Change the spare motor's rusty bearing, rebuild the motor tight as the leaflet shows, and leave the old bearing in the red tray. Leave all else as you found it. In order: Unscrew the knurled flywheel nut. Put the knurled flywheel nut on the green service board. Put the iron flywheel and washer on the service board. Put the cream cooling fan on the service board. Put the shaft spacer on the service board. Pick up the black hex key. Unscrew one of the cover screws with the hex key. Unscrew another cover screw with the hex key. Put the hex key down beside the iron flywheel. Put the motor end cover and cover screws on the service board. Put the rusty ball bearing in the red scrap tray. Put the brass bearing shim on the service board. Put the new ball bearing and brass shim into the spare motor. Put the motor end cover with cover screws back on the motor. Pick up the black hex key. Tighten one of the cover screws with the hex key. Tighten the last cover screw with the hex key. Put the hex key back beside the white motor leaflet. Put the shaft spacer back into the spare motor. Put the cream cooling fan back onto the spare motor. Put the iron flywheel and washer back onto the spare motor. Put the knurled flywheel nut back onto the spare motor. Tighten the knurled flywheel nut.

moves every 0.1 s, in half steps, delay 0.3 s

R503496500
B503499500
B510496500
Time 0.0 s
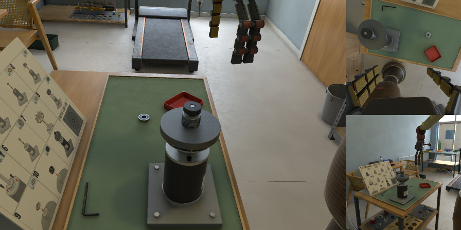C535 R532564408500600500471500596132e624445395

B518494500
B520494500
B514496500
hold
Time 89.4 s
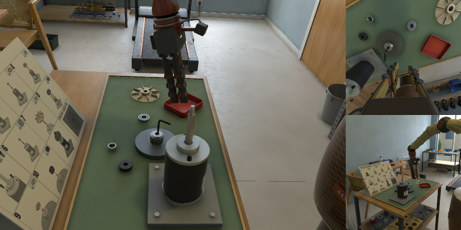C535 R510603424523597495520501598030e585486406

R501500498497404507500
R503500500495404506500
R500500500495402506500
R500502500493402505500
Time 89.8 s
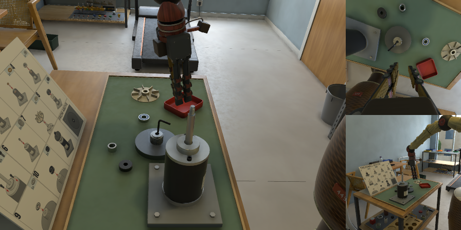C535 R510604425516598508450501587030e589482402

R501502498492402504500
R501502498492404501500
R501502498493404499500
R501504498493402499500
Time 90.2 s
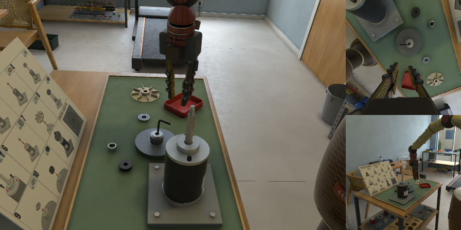C535 R509605425504599511405500532030e594478401

R503502497491402498500
R504502498493406497500
R503502500495414496500
R504502498498436496500
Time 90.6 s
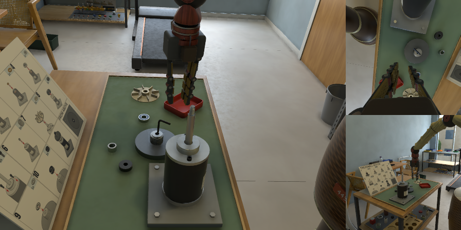C535 R509606425498600505407500462030e595477402

R503500497498460499500
R503496497498482499500
hold
R503496500500500500500
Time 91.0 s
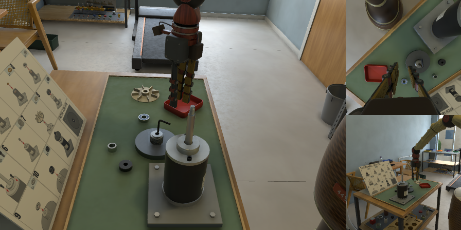C535 R509607425499600500445500416030e594478404

hold
hold
hold
hold
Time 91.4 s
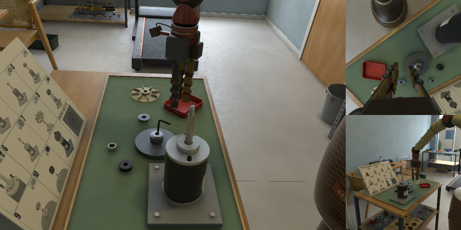C535 R509607425500600500453500412030e593478404

R493500484502500501500
R481504469500500503500
R473504460500498503500
R472504462502498504500
R473504463
R478506464500500503500
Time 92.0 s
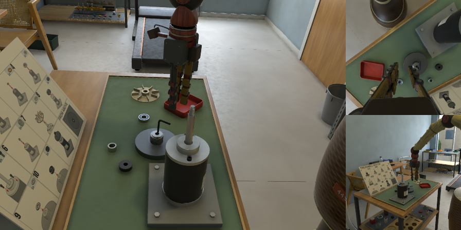C535 R508608423500600500452500412030e592478403

R481514472
R487522482500500503500
R495530491
R499530494
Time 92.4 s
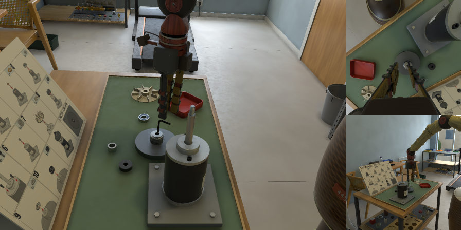C535 R501610414498600501453500412030e589481400

R503518497
hold
hold
R503496500499500502470
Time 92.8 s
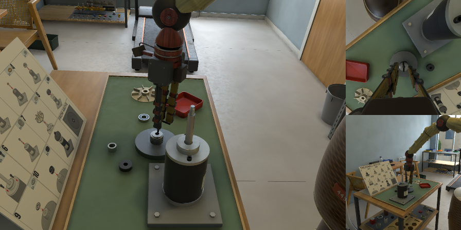C535 R499617411497600501453500412030e585484399

hold
hold
hold
hold
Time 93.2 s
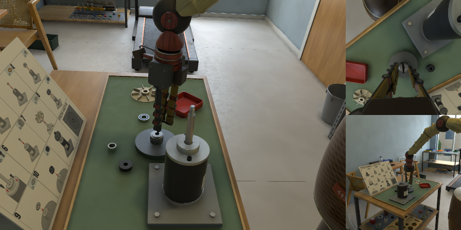C535 R499617411496600501453499412030e585485399

hold
hold
hold
hold
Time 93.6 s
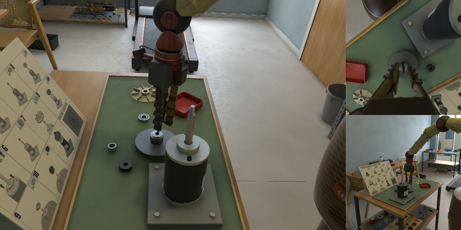C535 R499618411496600500453499412025e585485399

hold
hold
hold
hold
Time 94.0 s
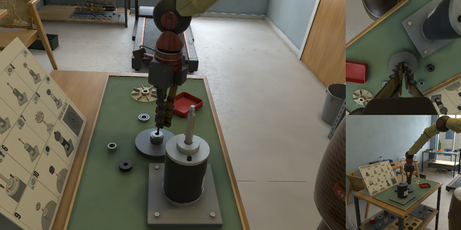C535 R499618411496600500453499412004e585485399

hold
R504468498
R504438498
R504416498
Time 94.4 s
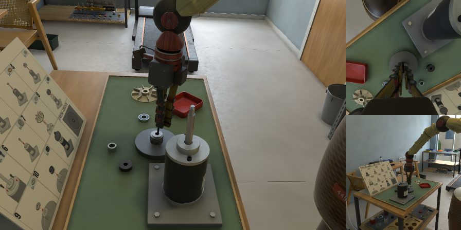C535 R499618411496600500453499412004e585485399

R508414496501502498500
R506416492501508498500
R506426487501520498500
R507442482498550499500
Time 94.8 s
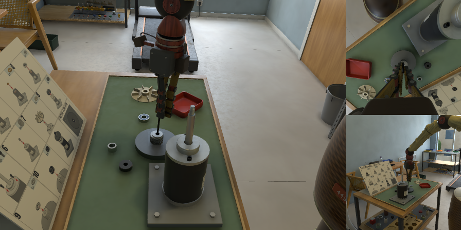C535 R499608411496600501453498412003e589479399

R509458482498578499500
R508466481498590499500
R508468478498592499500
R507468475498592499500
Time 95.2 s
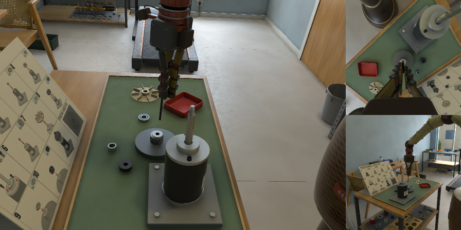C535 R500593409496600502438499422004e595472397

R509468473498594499500
R509468473498594499500
R510468475498594499500e498484490
R507468475499592502500
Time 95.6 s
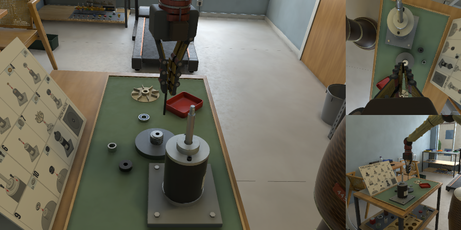C535 R502586404499600502402499478003e597470394

R507468475499592502500
R511474473498594499500
R510472472497594500500
R510474472499594502500
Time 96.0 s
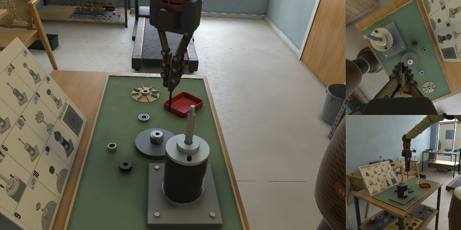C535 R503581400500600502407499537003e598466392

R513476472499594502500
R512478469497592500500
R512480469497592500500
R512484469500594500500
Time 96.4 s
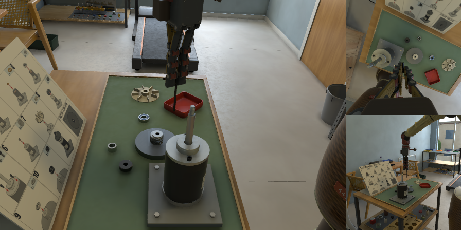C535 R504575393501600501460499592003e601463390

R514486467500594500500
R514488467499592502500
R514492470499586502500
R512500476499568502500
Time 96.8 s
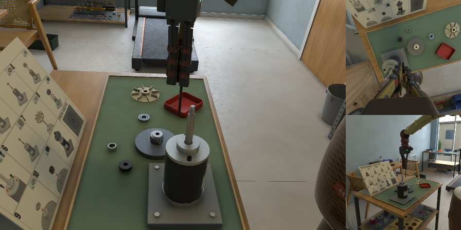C535 R507571387500600500527500596003e604461388

R507508482500548500500
R505524491498526499500
R504534495
R504524501
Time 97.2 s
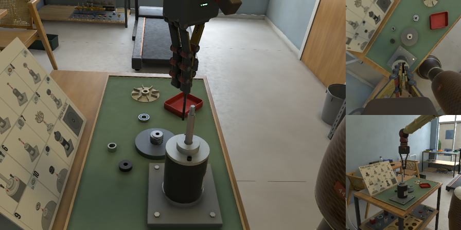C535 R509571380500600500577500563003e606460386

R504506501
hold
hold
hold
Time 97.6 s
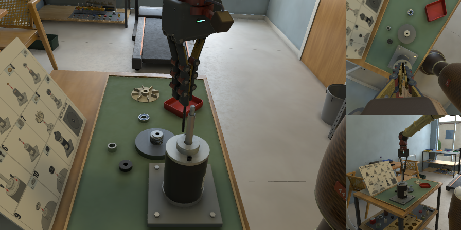C535 R509577379500600500584500554003e604461386

hold
hold
hold
hold
